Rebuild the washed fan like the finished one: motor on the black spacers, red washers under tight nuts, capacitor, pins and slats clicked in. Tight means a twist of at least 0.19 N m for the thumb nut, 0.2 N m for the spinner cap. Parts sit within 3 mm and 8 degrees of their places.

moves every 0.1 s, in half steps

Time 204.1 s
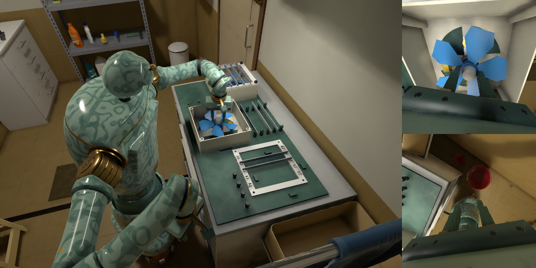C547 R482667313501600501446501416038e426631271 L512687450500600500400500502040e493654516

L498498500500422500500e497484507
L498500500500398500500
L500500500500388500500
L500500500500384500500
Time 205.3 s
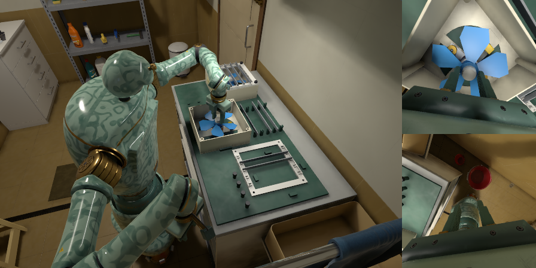C547 R482667313501600500446501416038e426630271 L511687450500600500577500436040e491636519

L500498500500386500500
L500498502500384500500
L500498500500384500500
L498498500500384500500
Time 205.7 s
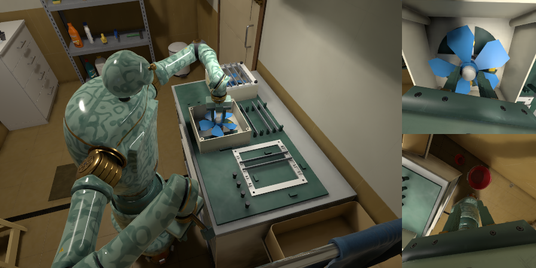C547 R482667313501600500446501416038e426630271 L512687450500600499599500515040e490631519

L498498500502384500500
L498500500502384500500
L500500500500384500500
L500498500500384500500
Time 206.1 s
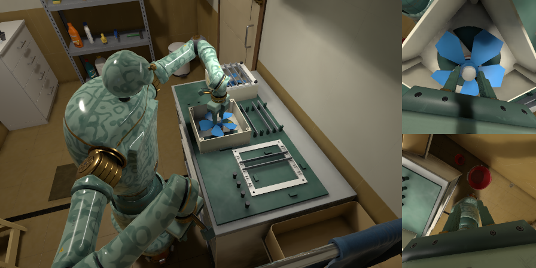C547 R482667313501600500446501416038e426630271 L512687450500600500555500584040e490626518

L498498500500384498500
L498498500500384498500
L498500502500388500500
L500500502500398500500
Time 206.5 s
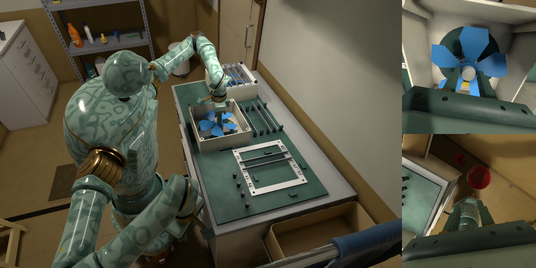C547 R482667313501600500446501416038e426630271 L511687450500600500476500597040e489620517

L500498500500422500487
L498498500500460500500
L498498500500488500500
hold
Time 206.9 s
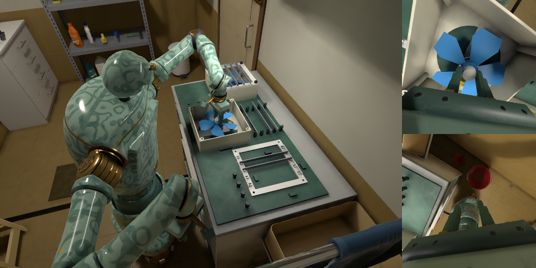C547 R482667313501600500446501416038e426630271 L512687450500600500451500587031e488618517

L498498500500514500500
L498498500500546500500
L498498500500578500500
L498498500500600500500
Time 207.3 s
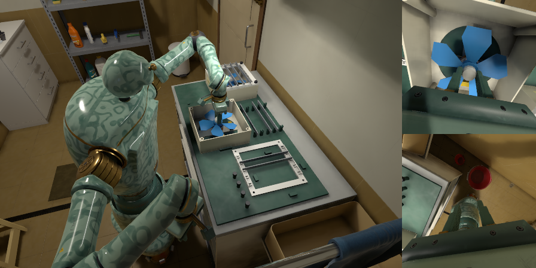C547 R482667313501600501446501416038e426630271 L512687450500600500488500599031e489620517

L498498500500612500500
L500498498500614500500
L500498498500616500500
L500498500500616500500
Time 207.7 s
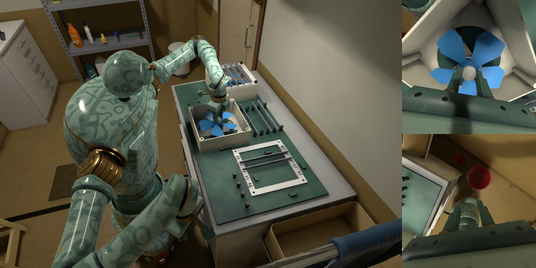C547 R482667313501600500446501416038e426630271 L512687450500600500566500575031e490626518

L498498500500616502500
L498498500500616502500
L500498498498616500500
L500498498498616500500
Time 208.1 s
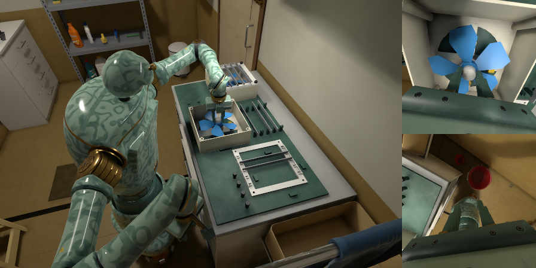C547 R482667313501600500446501416038e426630271 L512687450500600500600500502031e490631519

L500498500500616500500
L500498500500618500500
L500498500500616500500
L500498500500616500500
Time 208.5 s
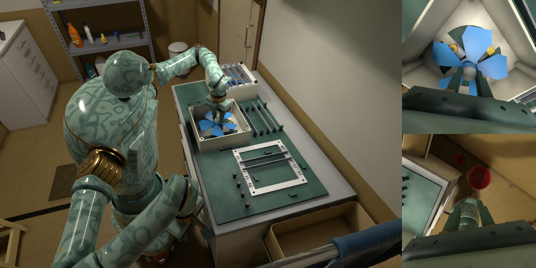C547 R482667313501600501446501416038e426630271 L511688450500600500568499426031e491637519

L500498500500616500500
L500498498500616500500
L500498498500616500500
L500498498500616500500
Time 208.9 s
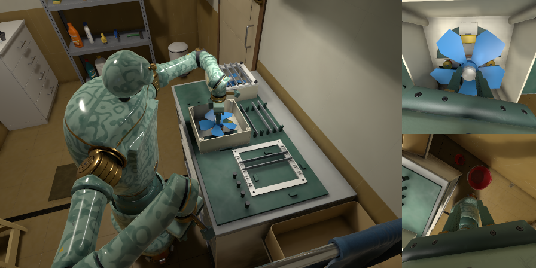C547 R482667313501600500446501416038e426630271 L511688450500600500490500401031e491642519

L500498498500618500500
L500498498500618500500
L500498498498616500500
L500498498498614500500
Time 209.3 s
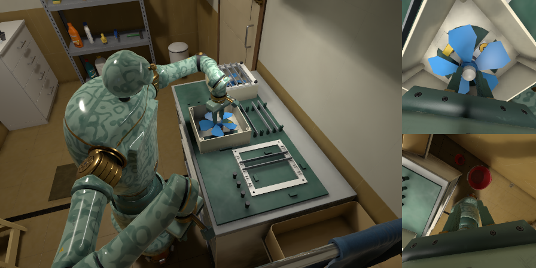C547 R482667313501600501446501416038e426630271 L511688450500600500419500441031e492648518

L500498498498612500500
L500498498498602500500
L500498498500578500500
L500498498500542500500
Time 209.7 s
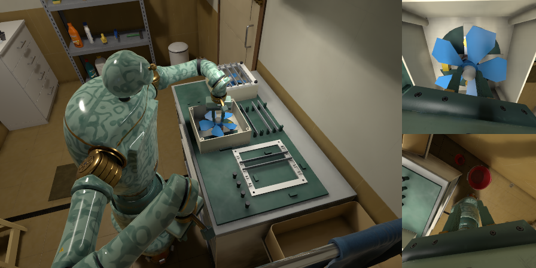C547 R482667313501600500446501416038e426630271 L512688450500600500400500502031e492653517

hold
hold
L498498498500500500510
L498498498500500500509
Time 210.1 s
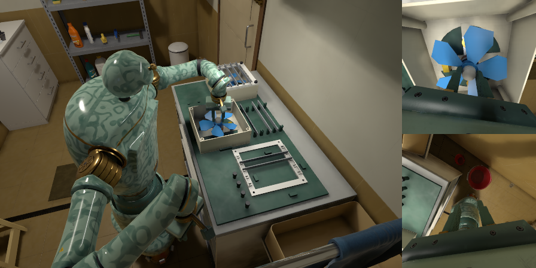C547 R482667313501600500446501416038e426630271 L512688450500600500400500505041e492654516

hold
hold
L500500500500498500500
L500500500500472500500
L498498500500436500500e499490504
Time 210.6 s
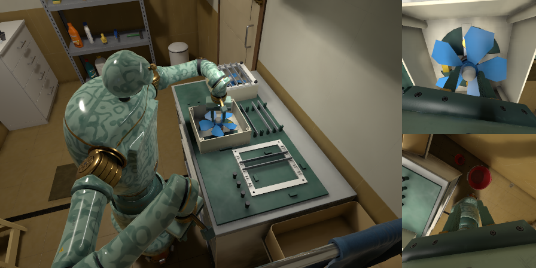C547 R482667313501600500446501416038e426630271 L512688450500600500400500497040e492653516

L498498502500408500500
L498500502500392500500
L500498500500386498500
L500498500500384498500
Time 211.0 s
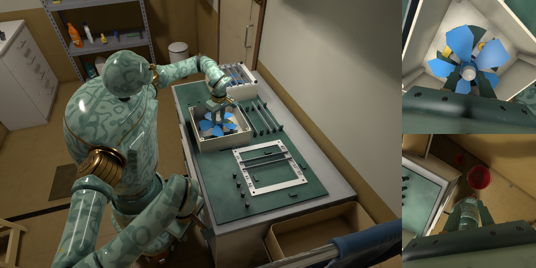C547 R482667313501600500446501416038e426630271 L512688450500600500428500431040e492648518

L498498500500384500500
L498498500500384500500
L500498500500384500500
L500498500500384500500
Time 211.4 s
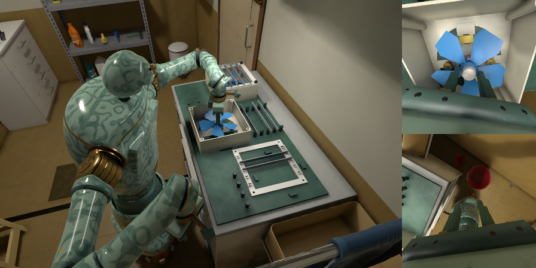C547 R482667313501600500446501416038e426630271 L511687450500600500504500400040e492641519

L500498502500384500500
L498500502500384500500
L498500500500384500500
L498498500500384500500
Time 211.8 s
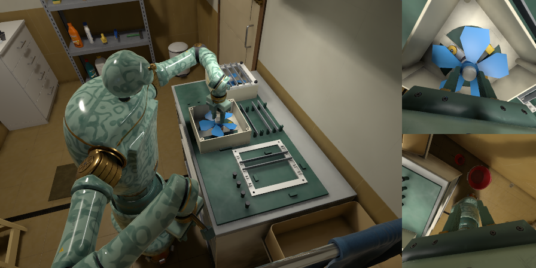C547 R482667313501600500446501416038e426630271 L511688450500600499577500437040e491636519

L500498500502384500500
L500498500502384500500
L498498500500384500500
L498498500500384500500
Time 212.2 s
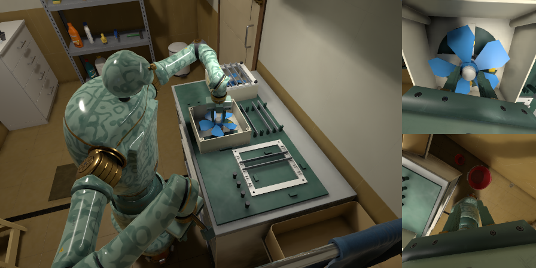C547 R482667313501600500446501416038e426630271 L512687450500600500599500516040e490630519

L498500500500384500500
L500500500500384500500
L500498500500384500500
L498498500500384500500
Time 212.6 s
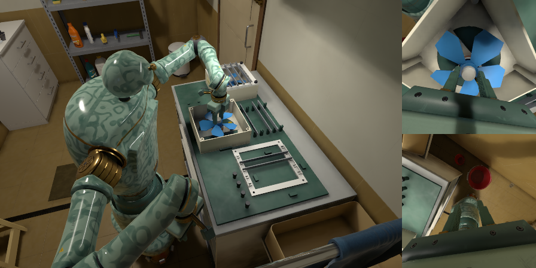C547 R482667313501600500446501416038e426630271 L512687450500600500554501584040e490625518

L498498500500384500500
L498498500502386500500
L500498500502394498500
L500498500500406498484
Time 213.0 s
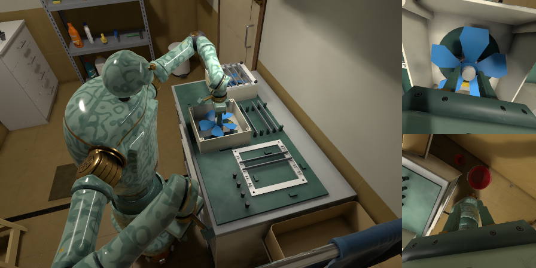C547 R482667313501600500446501416038e426630271 L511687450500600500475500597040e489619517

L498498502500440500500
L498500502500476500500
hold
L498500500500502500500
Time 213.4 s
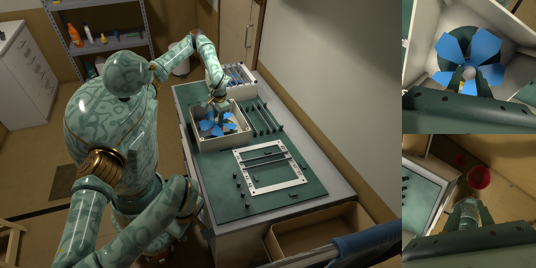C547 R482667313501600501446501416038e426630271 L511687450500600500450500587031e488618517

L498500500500530500492
L498500500500564500500
L498500500500594500500
L498500500500610502500
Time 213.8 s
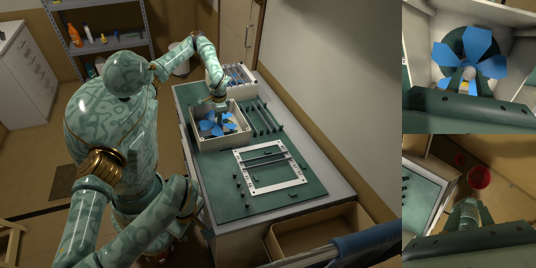C547 R482667313501600501446501416038e426630271 L511687450500600500488500599031e489620518

L498500500500618502500
L500500500500618500500
L500500500500618500500
L500500500500620500500
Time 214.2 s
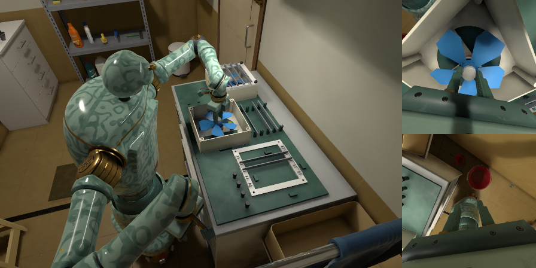C547 R482667313501600501446501416038e426630271 L511687450500600500567500575031e490626518

L500500500500620500500
L500500500500618502500
L500500500500620502500
L498500498498620502500
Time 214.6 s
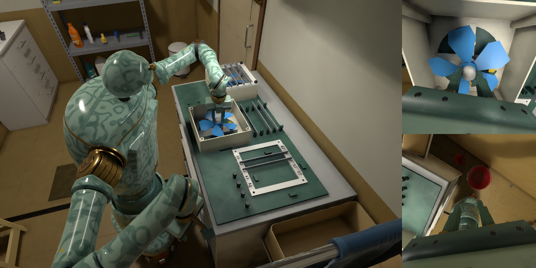C547 R482667313501600501446501416038e426630271 L512687450501600500600499497031e491632519

L498500498498620502500
L498500498498618502500
L498500498500618500500
L500500498500618500500
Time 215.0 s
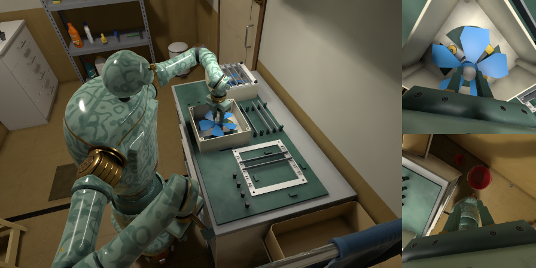C547 R482667313501600501446501416038e426630271 L512687450501600500563499422031e491638519

L500500498500610500500
L498500498500596500500
L498500498500562502500
hold
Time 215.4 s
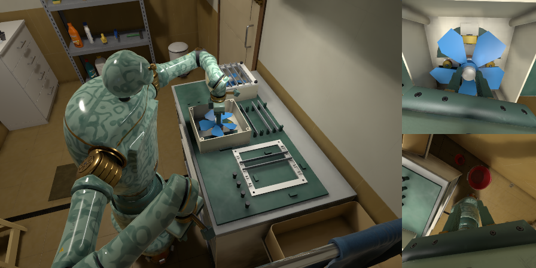C547 R482667313501600500446501416038e426630271 L512688450501600500502500400031e491642519

L500500498500504500500
hold
L500500498500502500500
L498500498500530500500
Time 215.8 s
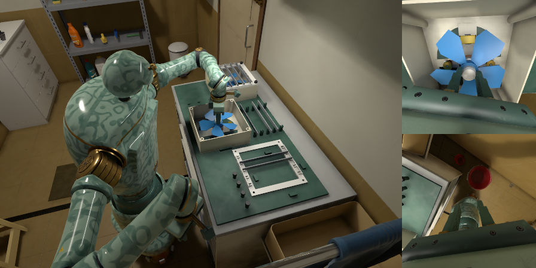C547 R482667313501600500446501416038e426630271 L512688450500600500497500400031e492642519

L498500498500562500500
L498500498500554500500
L498500498500526500500
hold
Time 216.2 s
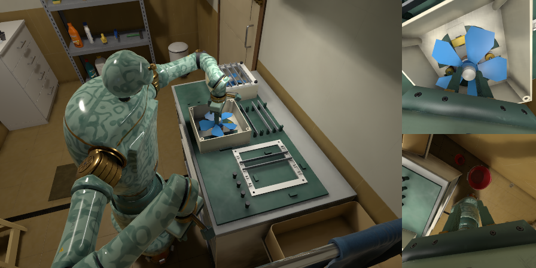C547 R482667313501600500446501416038e426630271 L512688450501600500467500406031e492644518

hold
L498498498500536500500
L498498498500566500500
L500498498500552500500
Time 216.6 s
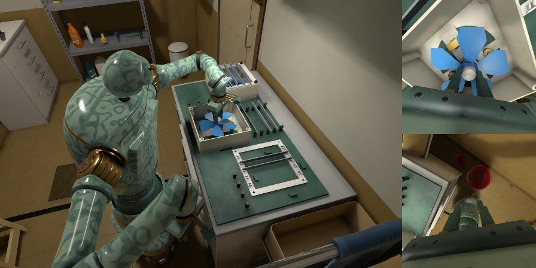C547 R482667313501600500446501416038e426630271 L511688450501600500442500419031e492646518

hold
L500498500500504500500
hold
hold
L498498500500518500500
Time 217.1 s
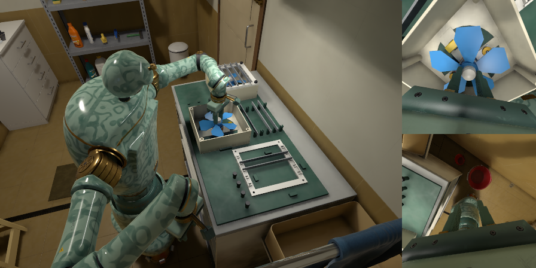C547 R482667313501600500446501416038e426630271 L512688450500600500439500421031e492647518

L498498500500532500500
L498498500500526500500
hold
hold
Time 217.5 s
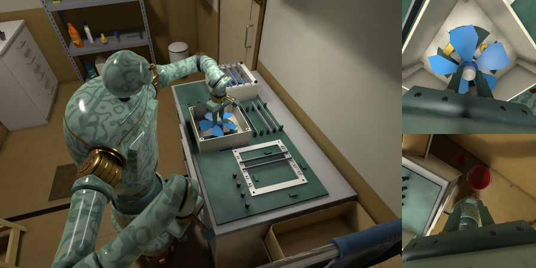C547 R482667313501600500446501416038e426630271 L511688450500600500428500431031e492648518

L500500500500514500500
L500500500500524500500
L498500500500520500500
hold
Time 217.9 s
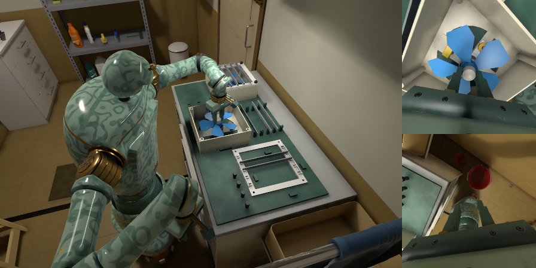C547 R482667313501600501446501416038e426630271 L512688450500600500421500439031e492648518

hold
L500500500500514500500
L500498500500524500500
L498498500500518500500
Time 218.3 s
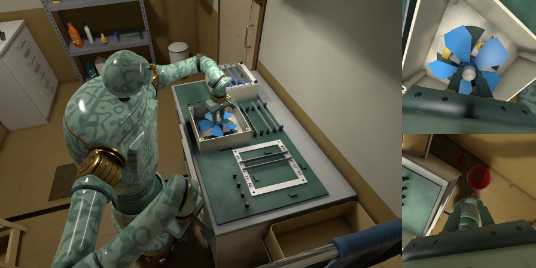C547 R482667313501600501446501416038e426630271 L512688450500600500416500446030e492649517

L498498500500508500504
hold
hold
hold
hold
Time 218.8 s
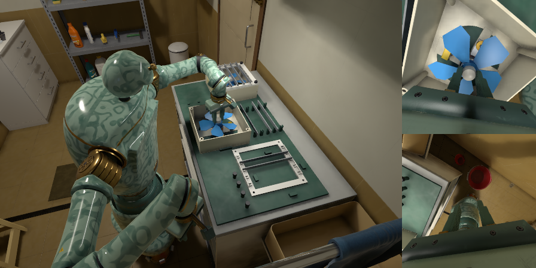C547 R482667313501600500446501416038e426630271 L511688450500600500414500448030e492649517

L500498500500514500500
L500498500500524500500
L500498500500520500500
hold
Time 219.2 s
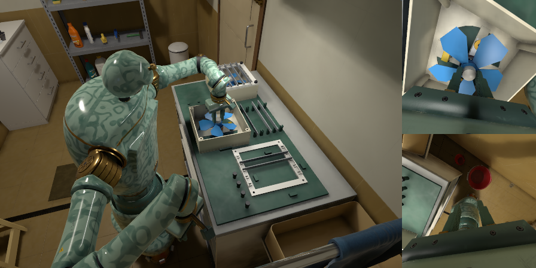C547 R482667313501600501446501416038e426630271 L511688450500600500410500457030e492650517

hold
L500498500500502500510
hold
hold
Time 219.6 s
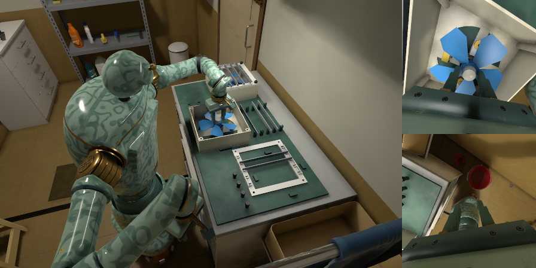C547 R482667313501600501446501416038e426630271 L512687450500600500409500458040e492650517

L498500500
L498498500
L498486500
L498468502500496500515
L500442514500486500500
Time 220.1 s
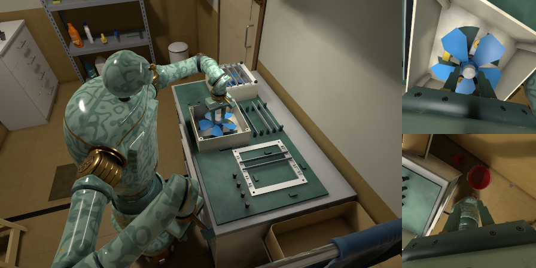C547 R482667313501600500446501416038e426630271 L511684450500600500410500457051e492648517

L503420528500474500509
L504416536500470500500
L504430534500474500500
L502462524500482500500
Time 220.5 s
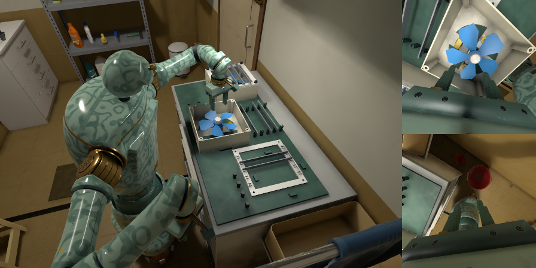C547 R482667313501600500446501416038e426630271 L512669456500600499419500441060e489636521

L500492512500490500500
hold
hold
L500500500
hold
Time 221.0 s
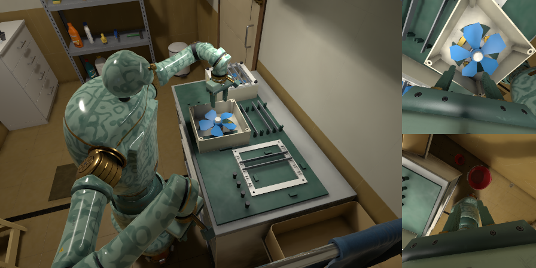C547 R482667313501600501446501416038e426630271 L513668458500600499422500438060e488635522

hold
hold
B499501503
B498502512
B496505525
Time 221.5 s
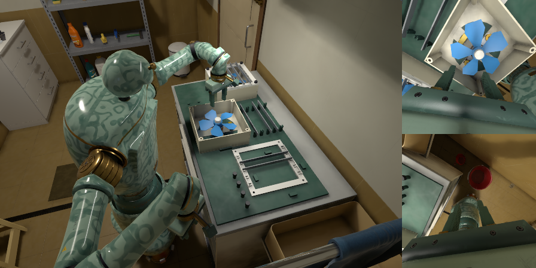C547 R484667315501600501448501415038e427630272 L511668461500600499423500436060e486635524

B493507538
B491509549
B489511560
B488513568
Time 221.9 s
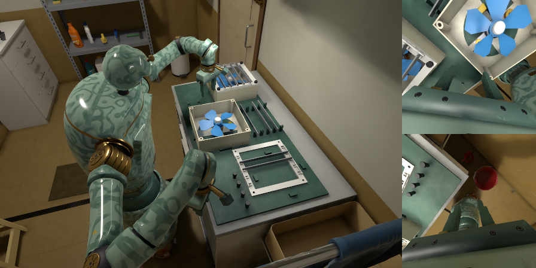C547 R494667334501600501462501408038e443630281 L499668482500600499434500425060e467635539

B486514574
B486514578
B485514578
B486514577
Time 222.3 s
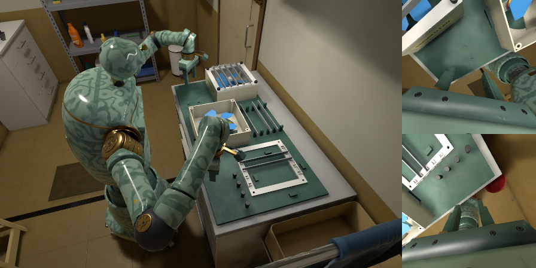C547 R503667365500600501483501401038e466630301 L475668510501600499452500412060e431635558

B486514573
B488513567
B489511559
B491509549
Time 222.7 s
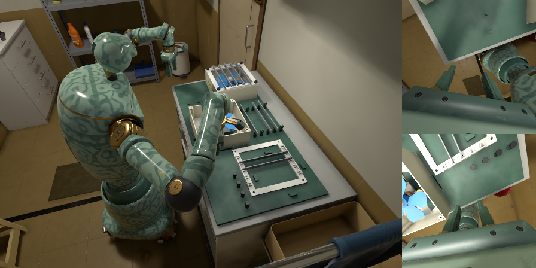C547 R505667391500600501502501400038e481630323 L450668529501600499470500405060e397635567

B493507537
B496505524
B499502511
hold
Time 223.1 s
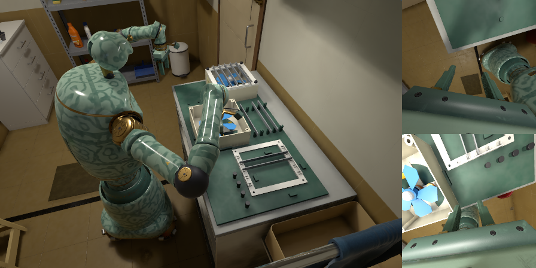C547 R505667400500600501508501400038e487630332 L442668533501600499476500403060e383635569

hold
hold
hold
hold
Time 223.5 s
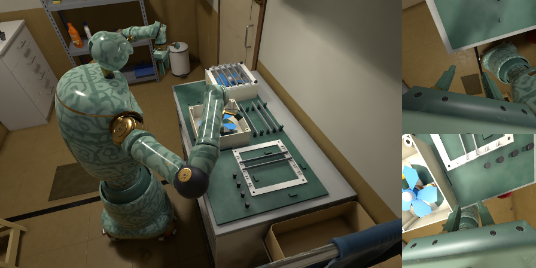C547 R505667399500600501508501400038e487630332 L442668533501600500475500403060e383635569

hold
R513504506
R531510513500498500500
R559520526500494500500
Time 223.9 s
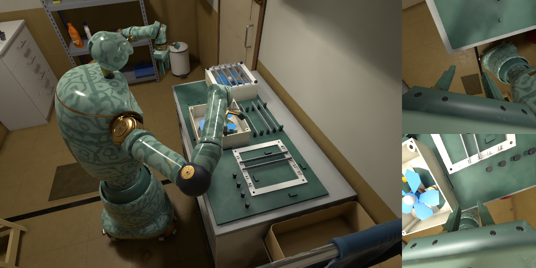C547 R510669401500600501509501400038e488630333 L442668533501600500475500403060e383635569

R585528536500492500500
R603534543500492500500
R612540548502492500497
R614544549502492498500
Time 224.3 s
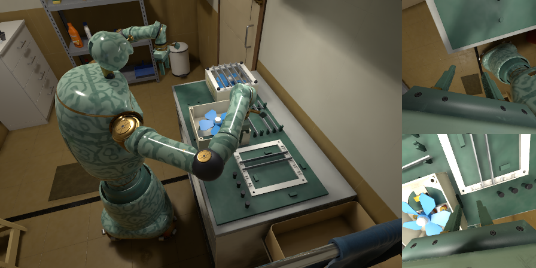C547 R532676410499600501515501401035e497631345 L442668533501600500475500403060e383635569

R612546548501492496500
R608550546502492498500
R601554541502492498500
R575556532500494498500
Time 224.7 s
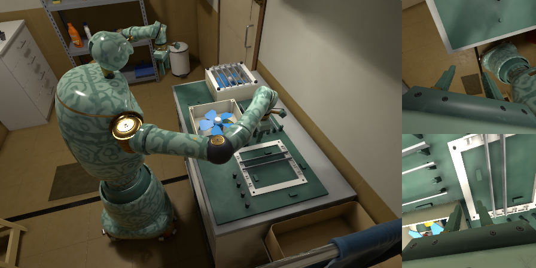C547 R554687419499600501520501402035e506635363 L442668533501600500475500403060e383635569

R546554518499496496500
R522546508
R506536501502498498500
R500520500
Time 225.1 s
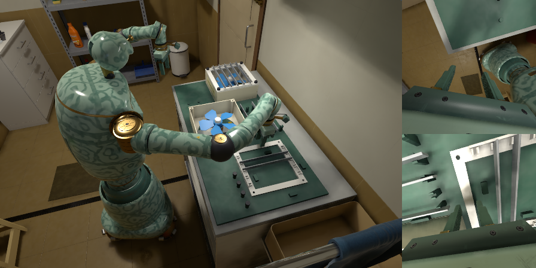C547 R558696420499600501522501402035e508641369 L442668533501600500475500403060e383635569

R500506500
hold
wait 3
R498498498
R498496498
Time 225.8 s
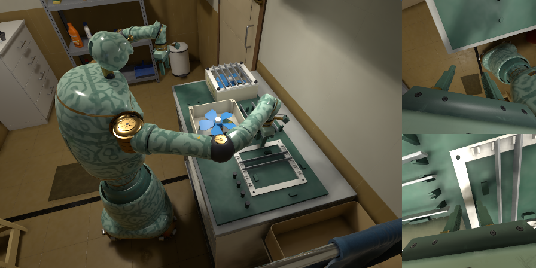C547 R558697421500600501522501402035e508641369 L442668533501600500475500403060e383635569

hold
hold
hold
R498514498
R498530498500500498500
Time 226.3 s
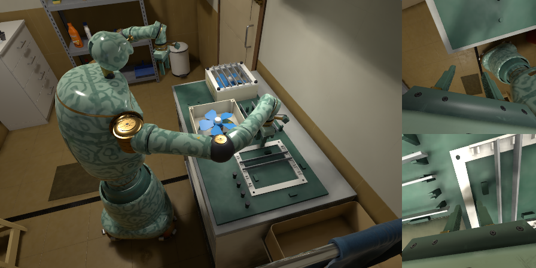C547 R558697420500600501522501402035e508642368 L442668533501600500475500403060e383635569

R500538498
R500534500
R498522500
hold
